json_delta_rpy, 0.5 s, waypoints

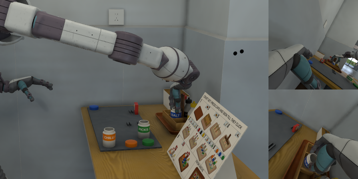R 824 -427 91, 3 4 -100, 60 79 5, 38, tips 21 25 153, 34 81 155, 9 85 155. L 372 115 136, 35 -85 -38, -92 -25 -29, 119, tips 21 14 152, 30 -130 154, 6 -130 154. Base. Camera -662 -1641 672, 68 69 -25, 72 -69 2

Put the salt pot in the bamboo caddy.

{"right": {"position": {"x": -51.7, "y": -0.7, "z": 35.1}, "rotation": {"roll": 0.3, "pitch": 0.4, "yaw": 1.4}, "grip": 0.47, "thumb": {"thumb_x": 0.4, "thumb_y": -8.6, "thumb_z": 0.0}, "index": {"index_x": 0.0, "index_y": 14.1, "index_z": 0.0}, "middle": {"middle_x": 0.0, "middle_y": 11.2, "middle_z": 0.0}}, "left": {"position": {"x": 0.4, "y": -0.1, "z": 0.3}, "index": {"index_x": 0.0, "index_y": 0.1, "index_z": 0.0}, "middle": {"middle_x": 0.0, "middle_y": 0.1, "middle_z": 0.0}}, "base": {"forward": -0.1, "left": -0.1, "turn_left": 0.0}}
